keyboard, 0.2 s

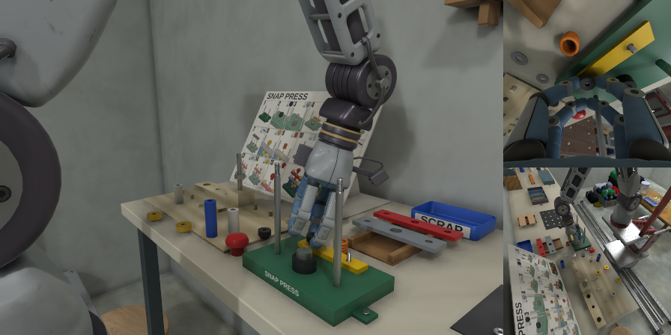R 80 233 541, -31 95 0, -7 -2 -100, 17, tips 18 -16 146, 18 17 146, -18 5 142, -18 -6 142. Camera 1104, -1 22 97, 100 2 0

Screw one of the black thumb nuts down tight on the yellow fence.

> d2 w6 k1 e23 x14
